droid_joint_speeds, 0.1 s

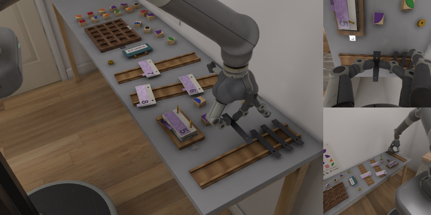R joints 39 59 20 72 -35 58 -40, 673 -304 101, 5 3 -100, 99 14 5, 10, tips 0 -19 158, 30 94 176, 0 15 160, -30 102 174. Torso joints 886. Camera 297 -844 723, 23 72 -66, 93 -36 -7

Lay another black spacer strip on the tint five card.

[-0.03, -0.49, -0.02, 1.02, 0.12, -0.70, 0.56, 1.00, 0.000, 0.000, 0.000, 0.000, 0.000, 0.000, 0.000, 0.000, 0.000, 0.000, 0.000, 0.000, 0.000]
